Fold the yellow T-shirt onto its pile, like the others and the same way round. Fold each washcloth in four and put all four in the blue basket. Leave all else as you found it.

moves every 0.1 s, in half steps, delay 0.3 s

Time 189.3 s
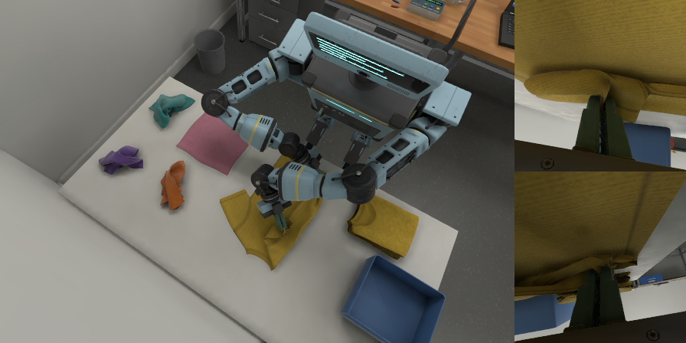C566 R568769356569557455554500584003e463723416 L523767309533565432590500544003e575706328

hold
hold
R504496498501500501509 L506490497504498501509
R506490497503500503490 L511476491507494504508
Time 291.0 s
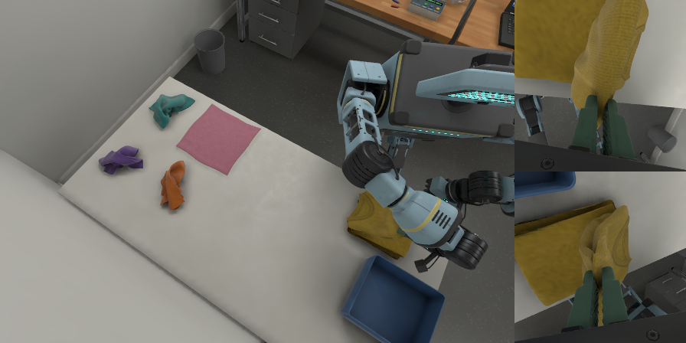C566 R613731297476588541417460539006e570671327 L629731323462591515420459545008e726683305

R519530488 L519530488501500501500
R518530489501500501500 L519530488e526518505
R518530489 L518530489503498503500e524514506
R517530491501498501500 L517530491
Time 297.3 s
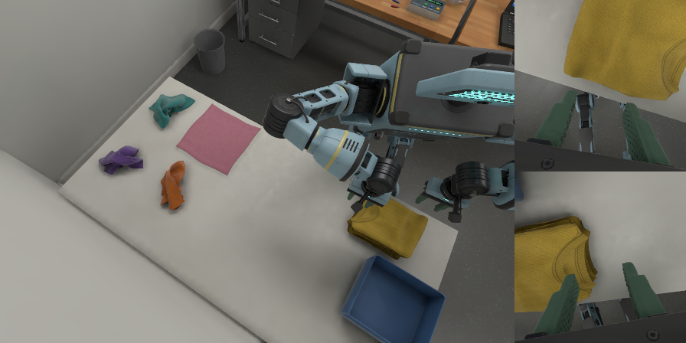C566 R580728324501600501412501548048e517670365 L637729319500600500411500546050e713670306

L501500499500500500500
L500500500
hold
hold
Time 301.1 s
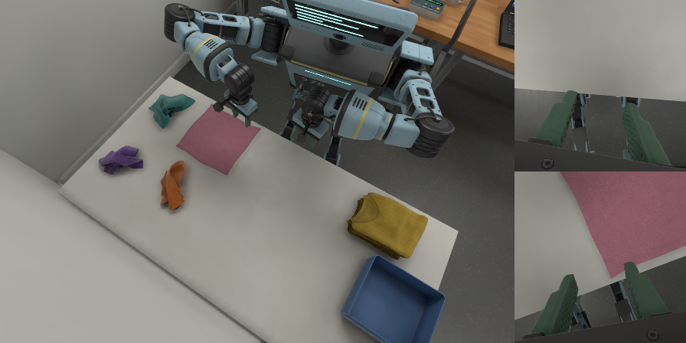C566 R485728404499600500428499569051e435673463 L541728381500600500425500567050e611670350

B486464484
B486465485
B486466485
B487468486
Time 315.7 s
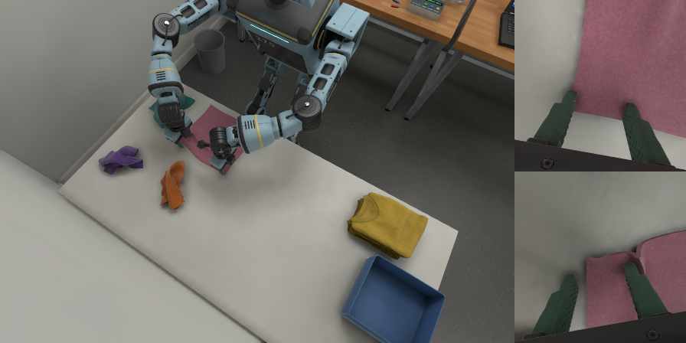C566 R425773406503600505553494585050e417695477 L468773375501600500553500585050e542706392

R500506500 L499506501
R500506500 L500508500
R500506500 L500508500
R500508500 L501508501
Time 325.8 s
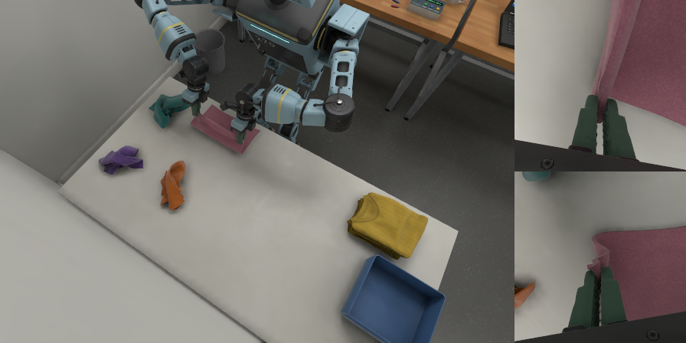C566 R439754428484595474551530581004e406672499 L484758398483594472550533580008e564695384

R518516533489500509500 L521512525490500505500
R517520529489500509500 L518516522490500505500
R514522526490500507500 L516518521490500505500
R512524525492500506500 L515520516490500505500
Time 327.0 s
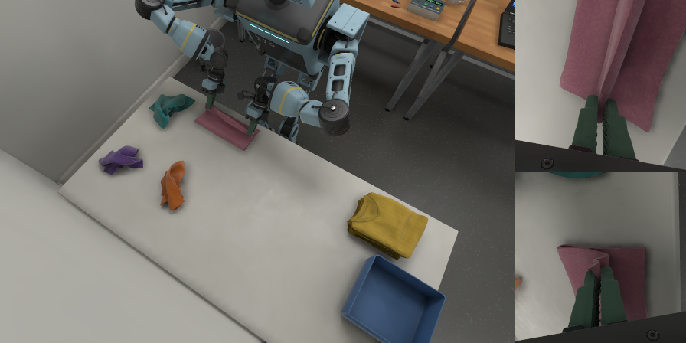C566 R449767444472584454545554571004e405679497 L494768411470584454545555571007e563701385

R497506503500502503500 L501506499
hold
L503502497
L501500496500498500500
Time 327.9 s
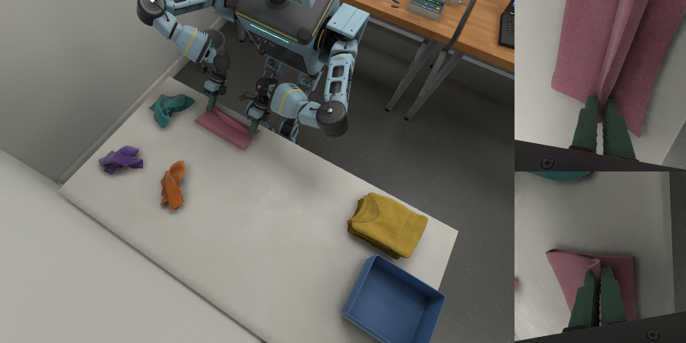C566 R450771445470582451544557569004e405685495 L494771412469582452544557569007e563704385

R506496508518500489508 L506498508517500488511
R506496508522500488500e500474508 L506496508521500487500
R506498508524500486506e502476507 L506498508522500485504
R503498506519500488500e502480507 L503498506521500487500
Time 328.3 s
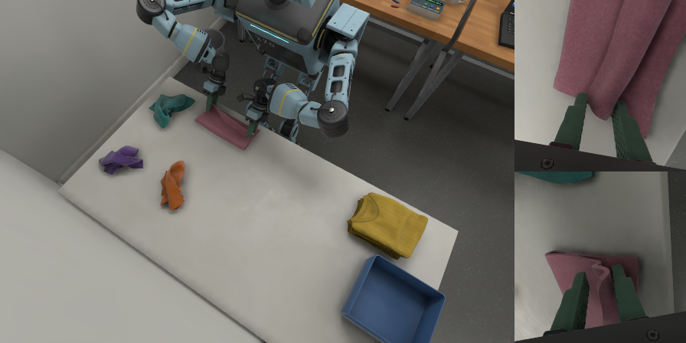C566 R449771445471585456546552572026e405683496 L494770411473585456545552573028e563703385

R502500504515500490500 L502500504517500491500
R501500501508500494500 L500500503510500495500
R500500500503500497500
R501500501
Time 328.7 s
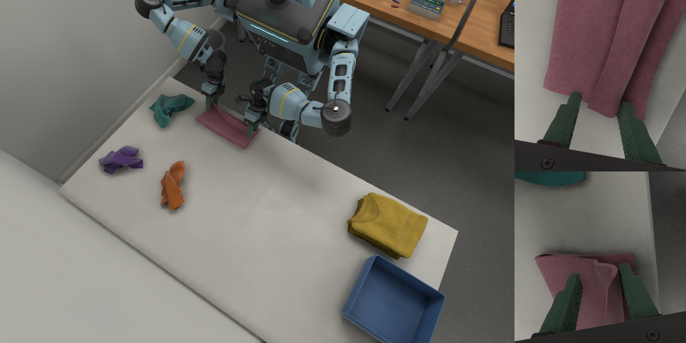C566 R451770447480593471550536579040e405678497 L495770413482594470550535579040e565701384

hold
hold
hold
hold
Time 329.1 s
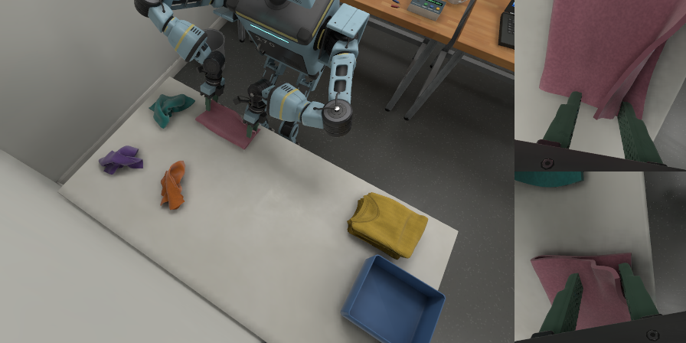C566 R451770448483595474551531580040e405678498 L495770413484595474550531581040e565701384

R503500506506500497500 L506500508506500497500
R509500511510500493500 L509500517511500494500
R510498512511500491500 L511498521512500492500
R510500515512500492500 L511498521512500492500
R512500517514500491500 L512500522514500491500e500496500
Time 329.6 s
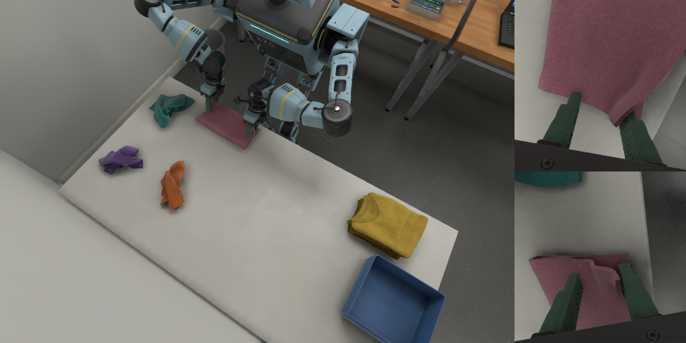C566 R451770448484596476551529581040e405677498 L495770414485596475551529581040e565702384

R512498517514500491500 L514500524514500491500e500496500
R513498518511500491500 L517500526512500492500
R515500519511500491500 L518500528511500494500
R515498522511500494500 L518498530508500494500
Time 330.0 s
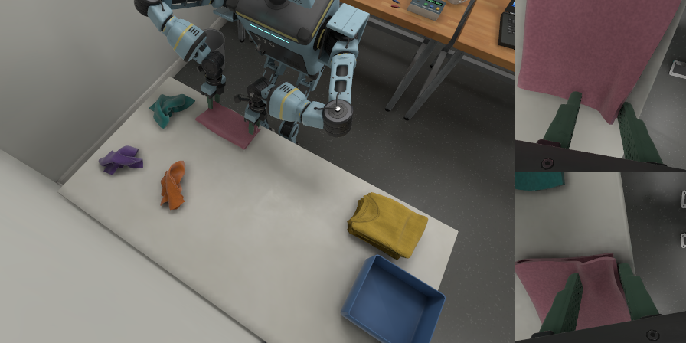C566 R454770451490598485552518583040e404677499 L498769418491598485552518584040e566701384

R512496522510500495500 L520498532508500494500
R511494518507500496500 L515494525508500494500
R508490512506500497500 L510488515507500496500
R504474507506500497500 L507474510506500497500
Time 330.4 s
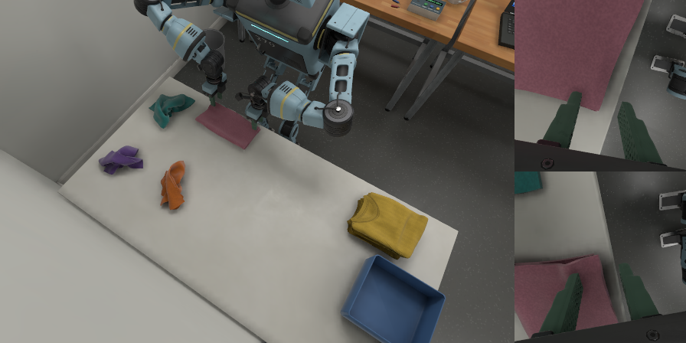C566 R457769456496600494553508584040e404677499 L501769425496600493553508585040e566702384

R504460504504498496500e502472515 L503462506504500498500
R502456504503492497500e501470517 L500456503504492498500e501472499
R500458503503484500503 L501458501501482499503
R496462499500474500500 L501460496501474499500
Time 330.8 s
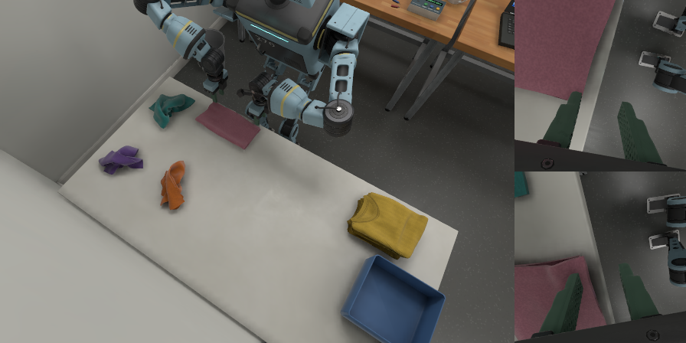C566 R459766459499600498553502585040e404676500 L504766429499600498553502585040e566701384

R493464496500466500500 L501464493501468499500
R490464496500464500500 L501464490500464500500
R488464495500466500503 L502464489500464500503
R487466493500466500500 L502466489500466500500
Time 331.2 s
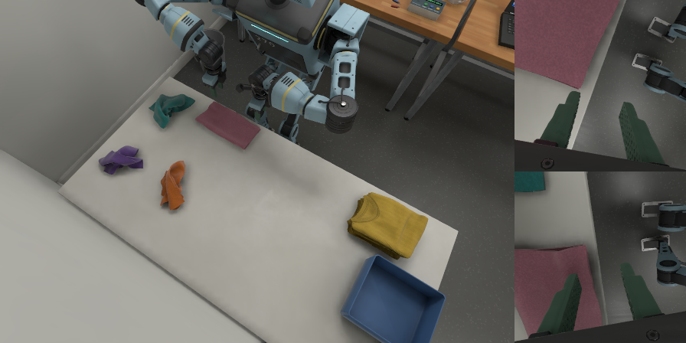C566 R458757459500600500543500590043e404671504 L505757429500600500543500590043e567696384

R486468492500466500500 L501468484499468499500
R483470492500468500500e499490516 L502470483499468499500
R480472492500470500504 L504470481500468500504
R481472491500470500500 L502472480500470500500e516476501
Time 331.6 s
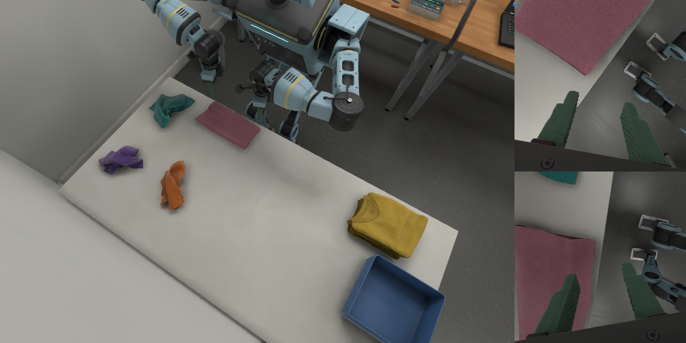C566 R456749458500600500517500599046e403669509 L505749426500600500517500599046e569692384

R484474491501474501500 L502474480500474500500
R487484493501484501500 L501484487500484500500
hold
hold
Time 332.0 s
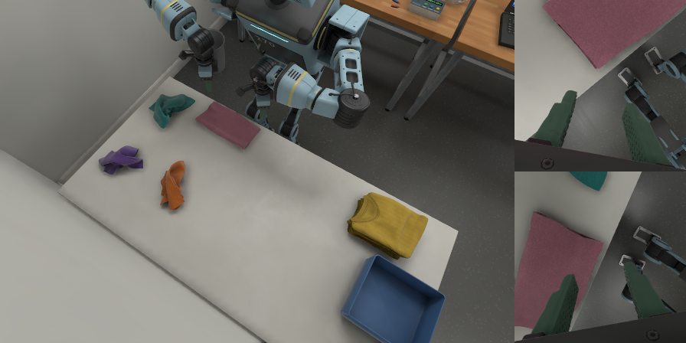C566 R452743456500600500493500600050e402667512 L506742422500600500493500600050e572687384

hold
R495500506500494500500 L483502501500494500500
R486498515500486500500 L467506500500486500503
R479498519499480499500 L458508502500482500500
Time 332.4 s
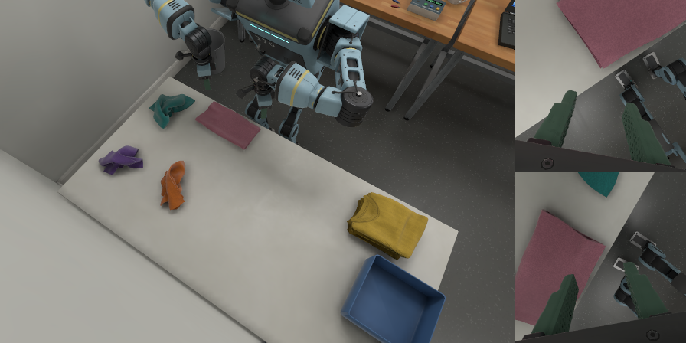C566 R451740456500600500486500599050e402667513 L506740421500600500486500599050e573686384

R478496521499476499500 L453510500500480500500
R478496523500474500500 L450512500500478500500
R478496523499472501500 L449514499500476500500
R477496525499468501500e491504539 L446516499499472501500
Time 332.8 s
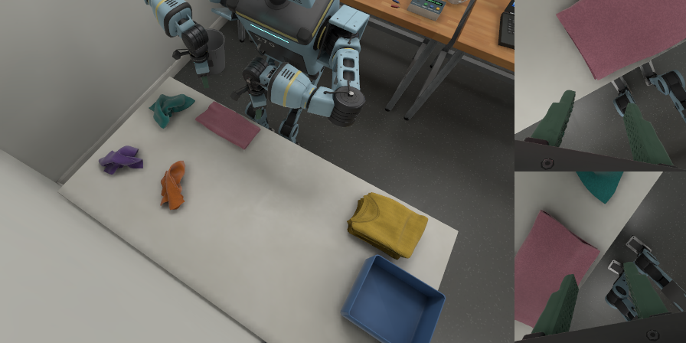C566 R447740459500600500474500597050e400668517 L498742421500600500475500597053e568686385

R477496528501468501500 L446518502499470501504
R480496528501466501500 L448520503500470500500
R481498526500464500500 L453522503500470500500
R481498526500464500500 L458524504499468501500
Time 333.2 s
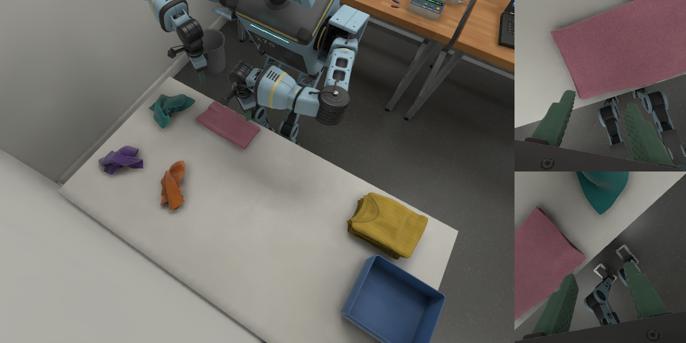C566 R442739464500600499453501588050e398670525 L487745421500600500457500590055e558688387

R484498526500464500500 L463524507499468501500e465504514
R487498523500464500500 L471526508500470500500
R488500522500464500500 L478526509500472500503
R492500520500466500500 L482528511500478500500
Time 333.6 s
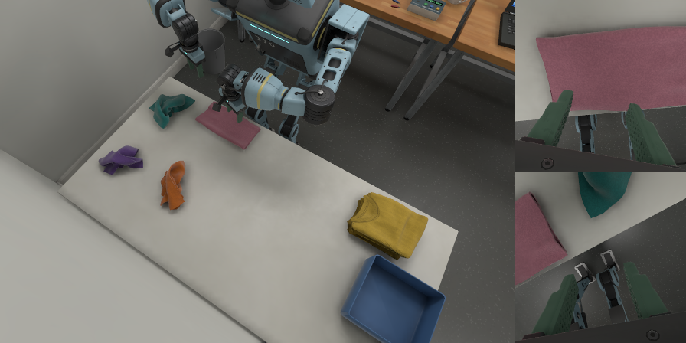C566 R438738470500600499431500572050e396673533 L477750422500600500436500577057e548690390

R495500520500466500500e501502523 L485528510499486501500
R496500519501468501500 L489528509499488501500
R498500517501472501500 L492530509500488500500
R498500514500474500500 L492530506500490500500
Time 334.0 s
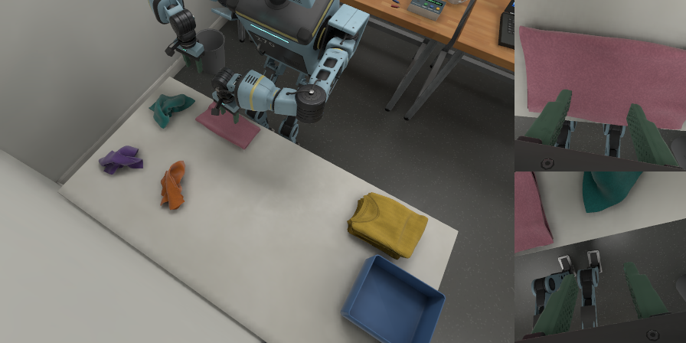C566 R436738475500600499414501551050e395677540 L472756424500600500423500564060e542693392

R499500513500476500500 L493526504500492500500
R500500511500478500500 L497522503500492500500
R503500508500482500500 L499520501500492500500
R502500504 L499512501
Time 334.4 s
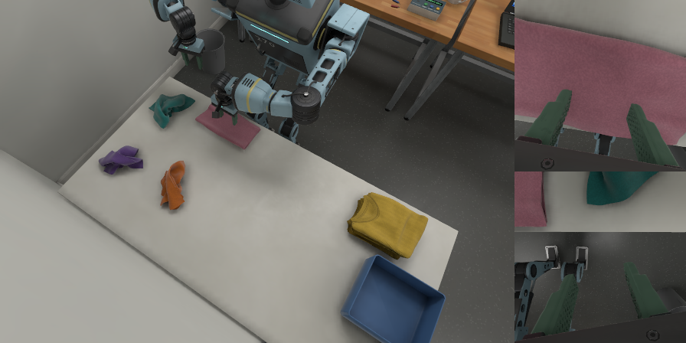C566 R435738478500600499405500531050e395677544 L470762426500600500418500557060e539696393

R499500501500498500500
L500500500
R500500500
L500504500
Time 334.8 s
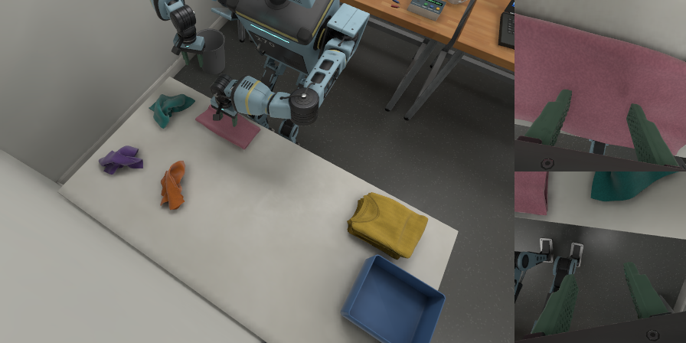C566 R436738480500600499402500521050e395679546 L470766426500600500416500554060e538699394

L499524499500504500500
L500542497501506501500e499518501
L501530499
L500510500499502501500
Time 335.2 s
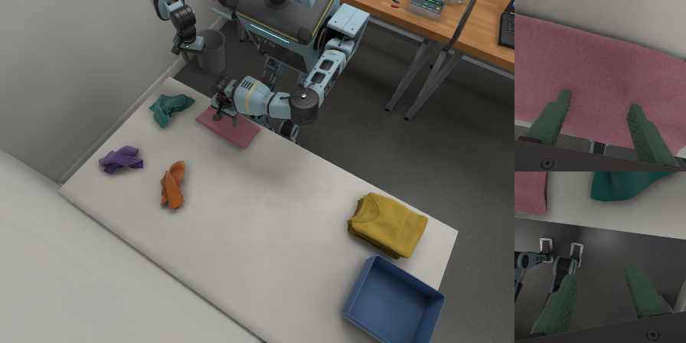C566 R435738480500600499402500521050e395679546 L470766426500600500416500554060e538699394

hold
hold
hold
L500502500
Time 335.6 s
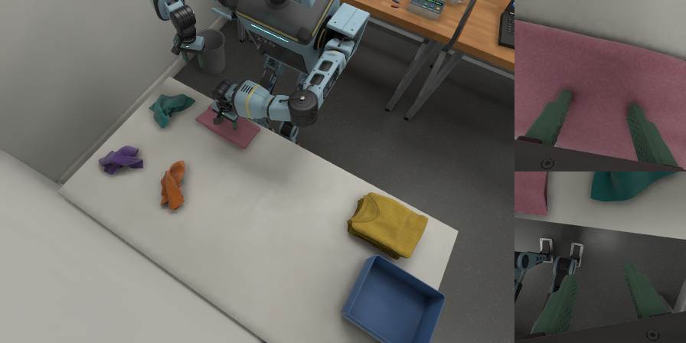C566 R435738480500600499402500521050e395678546 L470772426500600500418500557060e538701394

L500506500
L500508500
L500508500
L500510500
L500510500
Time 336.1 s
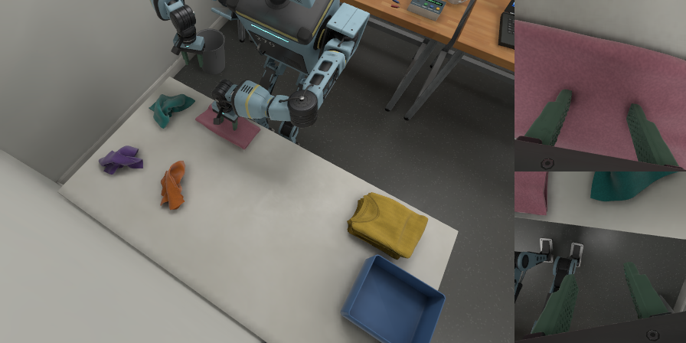C566 R435738480500600499402500521050e395678546 L470773426499600500418500557060e538702394

hold
L500508500501500499493
hold
hold
hold
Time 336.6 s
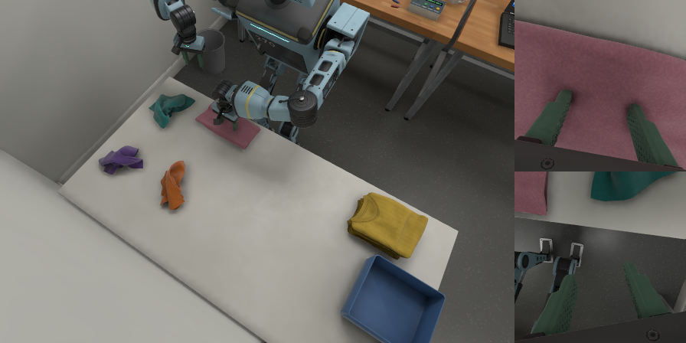C566 R436738480500600499402500521050e395678546 L469773426499600500418500557060e538703394

L501508499500500500495
hold
L501508499500500500494
hold
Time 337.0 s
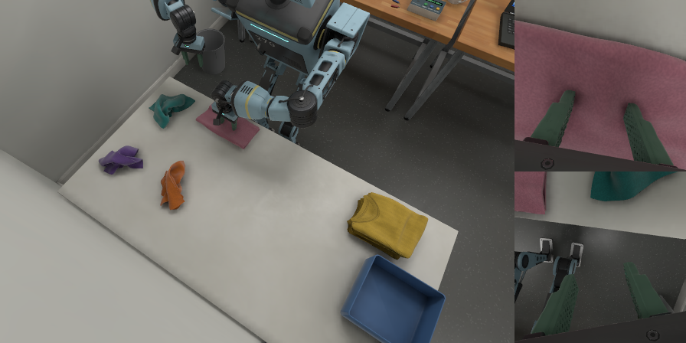C566 R436738480500600499402500521050e395678546 L469773426500600500418500557054e538703394

L500508500500500500495
hold
L500508500500500500494
hold
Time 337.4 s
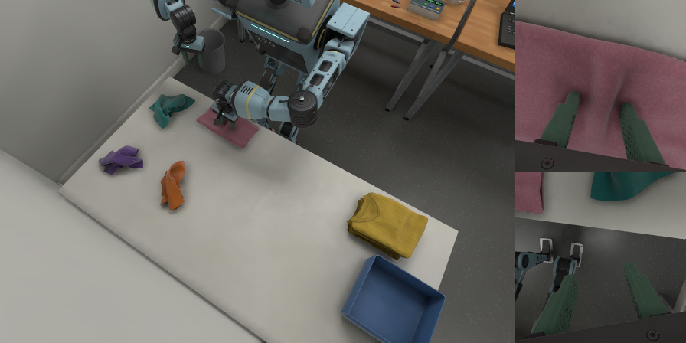C566 R436738480500600499402500521050e395678546 L469773426499600500418500557043e538703394

L503508500501500499495
hold
L500508500500500500494
hold
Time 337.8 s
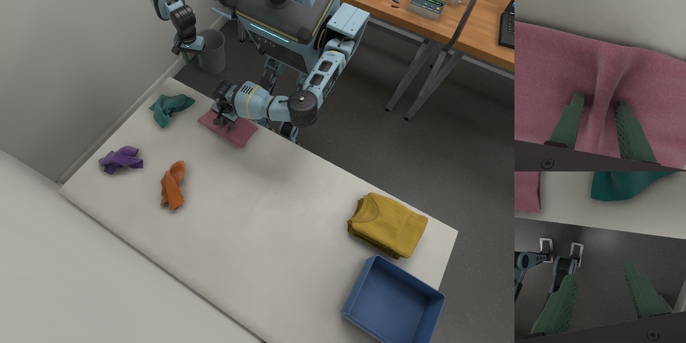C566 R436738480500600499402500521050e395678546 L469773426499600500418499557033e538703394

L503510500500500500494
hold
L501508499501498499494
hold
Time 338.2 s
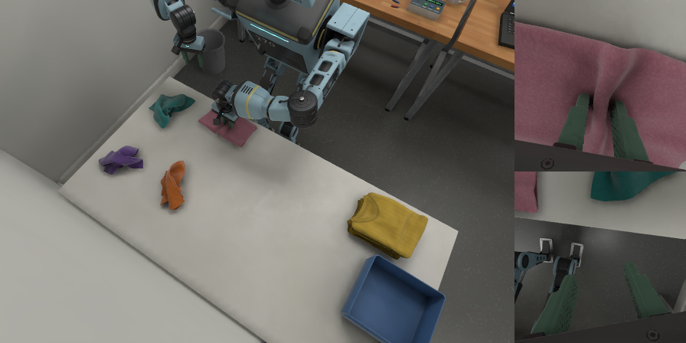C566 R436738480500600499402500521050e395678546 L469773426499600500418499557024e538703394

L500510500499500499494
hold
L503508500501500499494
hold
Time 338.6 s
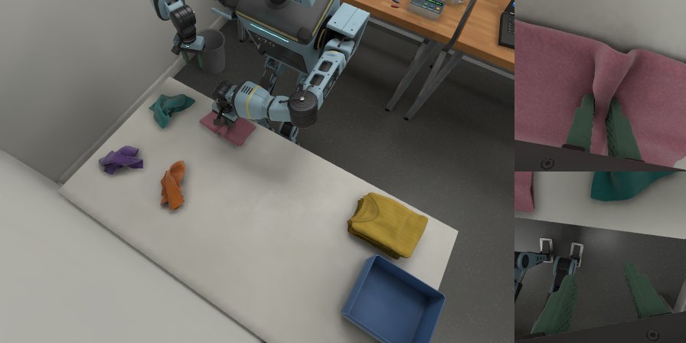C566 R436738480500600499402500521050e395678546 L469773426499600500417499556015e538703394

L501508499500500500495
L501508499500500500495
L501510499500500500495
hold
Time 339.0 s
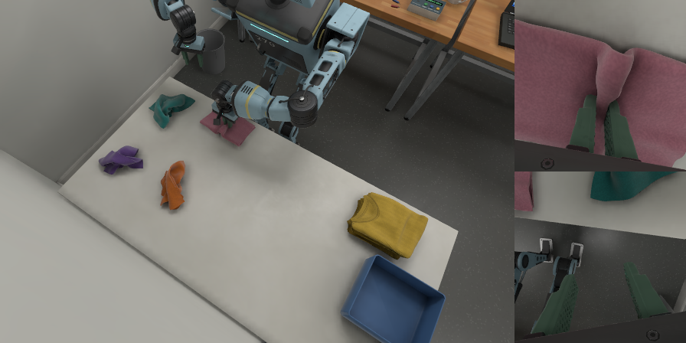C566 R435738480500600499402500521050e395678546 L469773426499600500418499557010e538703394

L503508500
hold
hold
L500508500500500497500
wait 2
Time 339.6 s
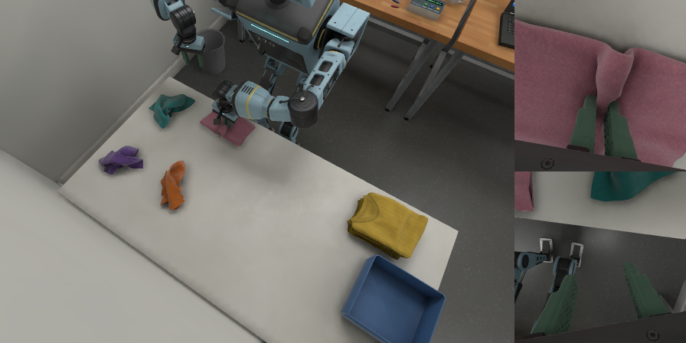C566 R435738480500600499402500521050e395678546 L469773426499600500418499557010e539703394

hold
L503496500500500500507
L501482499500500500504
L500470500
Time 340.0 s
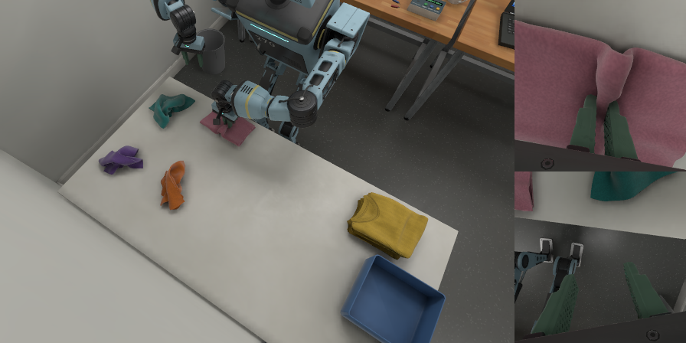C566 R436738480500600499402500521050e395678546 L469773426499600500418500557010e538703394

L500462500500500500490
L500458500
L500454500
L500450500
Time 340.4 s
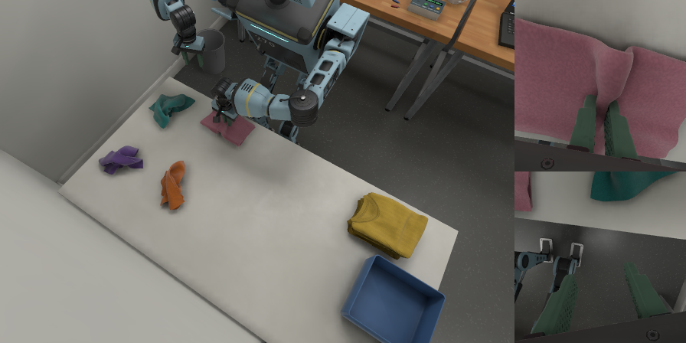C566 R435738480500600499402500521050e395678546 L469768426499600500418500557009e538701394

L500444497
L500440497e501462501
L500434497e504458501
L500436494501500499500e503462503
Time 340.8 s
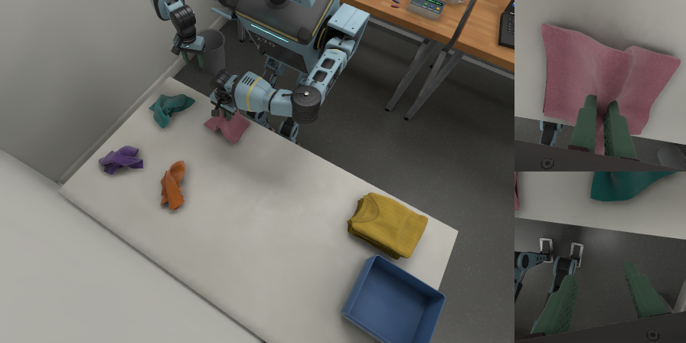C566 R435738480500600499402500521050e395678546 L469758426499600500418499557009e539696393

L501440493e503470503
L501452490
L504462487
L511472480
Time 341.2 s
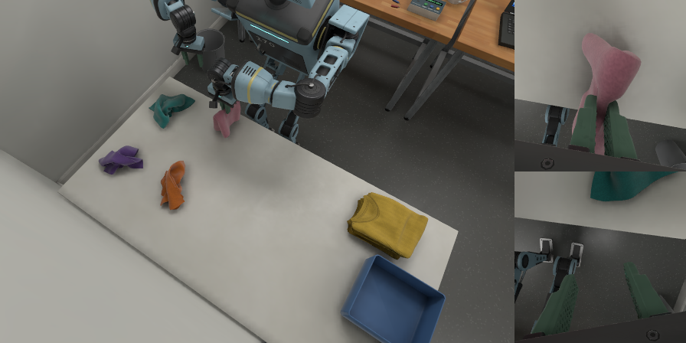C566 R435738480500600499402500521050e395679546 L470744425500600500418500557009e540688394

L513474471
L520476464
L525478458
L528482452
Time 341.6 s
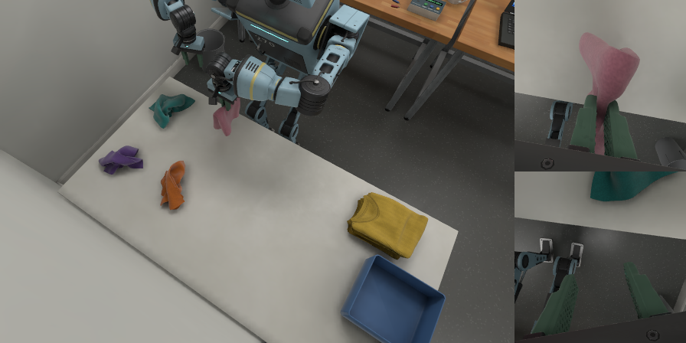C566 R435738480500600499402500521050e395679546 L471736421500600500418500557009e542684393

L528486449
L529488448e538490489
L531490449
L529492451
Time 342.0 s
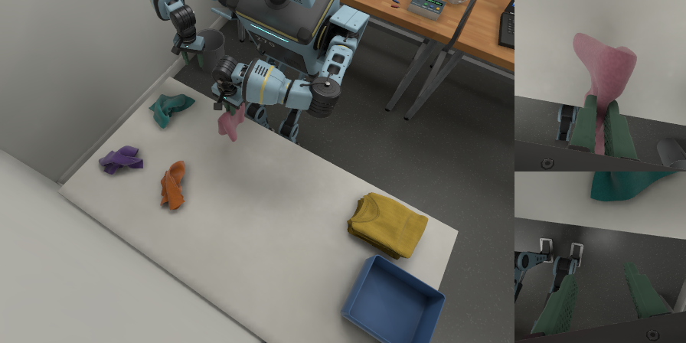C566 R435738480500600499402500521050e395679546 L477731411500600500418499557009e550682390

L528496452
L527498457
L523500464
L513500480
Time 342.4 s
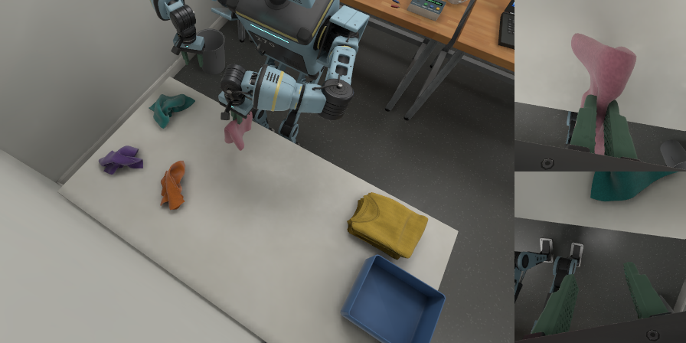C566 R435738480500600499402500521050e395679546 L483729400500600500418499557009e558681388

L504500493
hold
hold
hold
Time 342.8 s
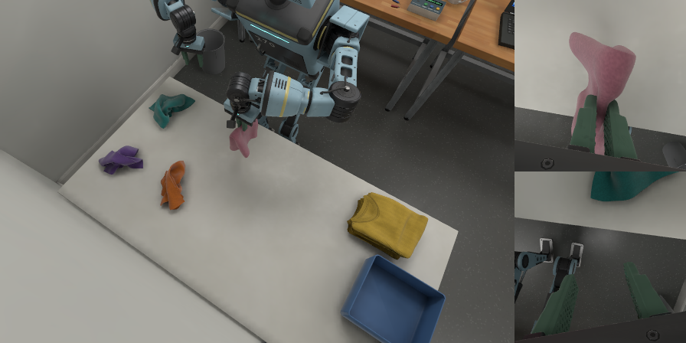C566 R436738480500600499402500521050e395679546 L487729394500600500418500557009e563683386

hold
hold
hold
hold
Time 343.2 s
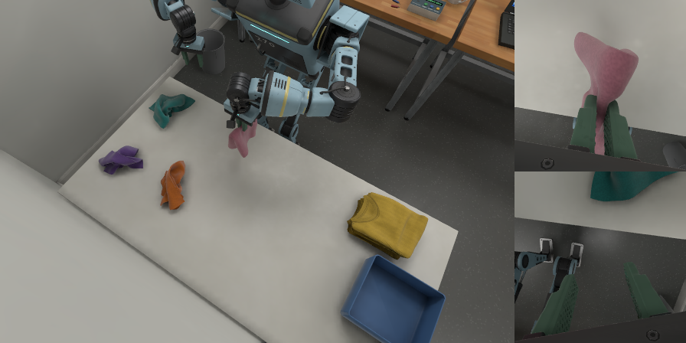C566 R435738480500600499402500521050e395679546 L487729394500600500418500557009e563683386

hold
hold
hold
hold
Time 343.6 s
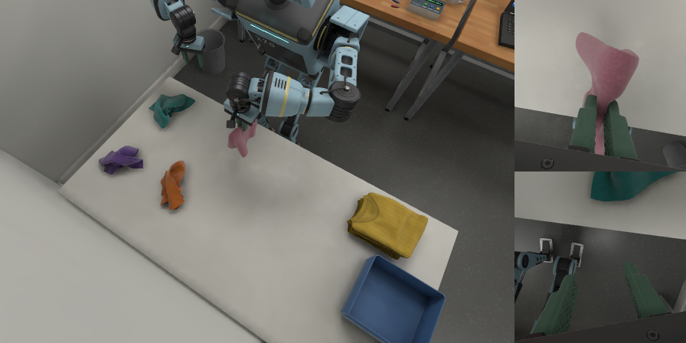C566 R435738480500600499402500521050e395679546 L487729394500600500418500557009e563683386

hold
hold
hold
hold
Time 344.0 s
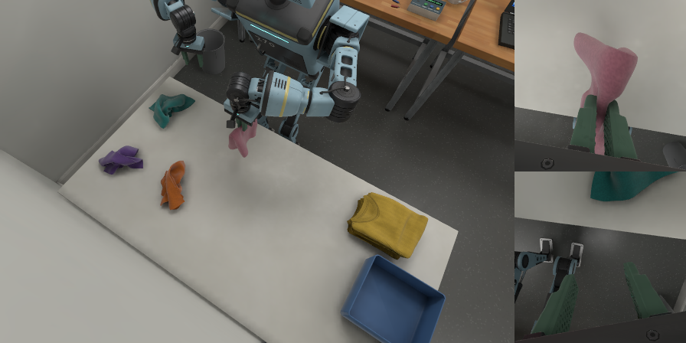C566 R435738480500600499402500521050e395679546 L487729394500600500418500557009e563683386

hold
hold
hold
hold
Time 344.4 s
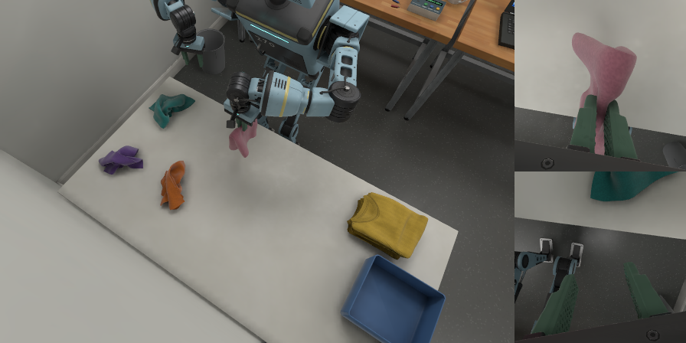C566 R435738480500600499402500521050e395679546 L487729394500600500418500557009e563683386

hold
hold
hold
hold
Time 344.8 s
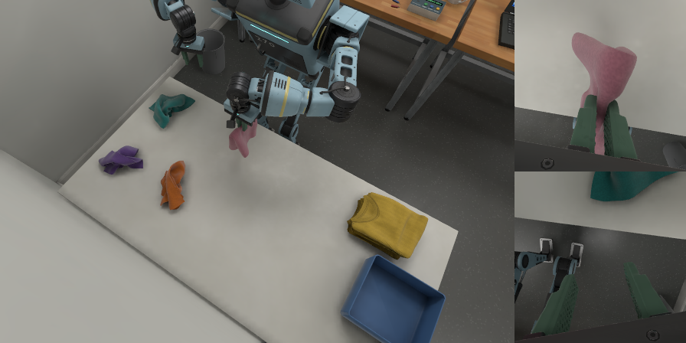C566 R435738480500600499402500521050e395679546 L487729394500600500418500557009e563683386

hold
hold
hold
hold
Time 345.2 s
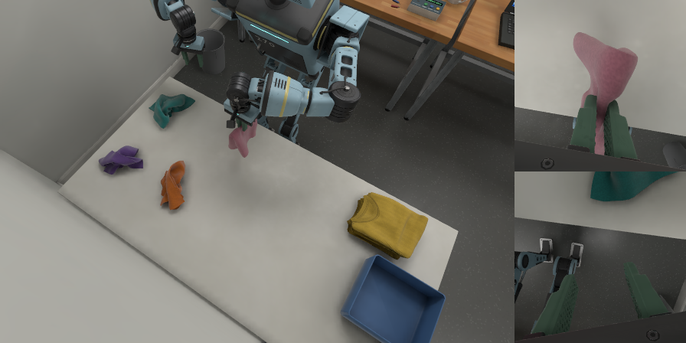C566 R435738480500600499402500521050e395679546 L487729394500600500418500557009e563683386

hold
hold
B501503500
B502506500
